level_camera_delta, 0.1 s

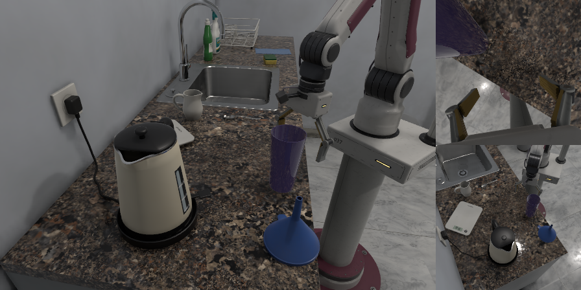R 228 460 696, -5 100 -3, -57 0 82, 144. Camera 1412, 0 54 84, 100 1 0

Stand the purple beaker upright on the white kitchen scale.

R491461472478495529500
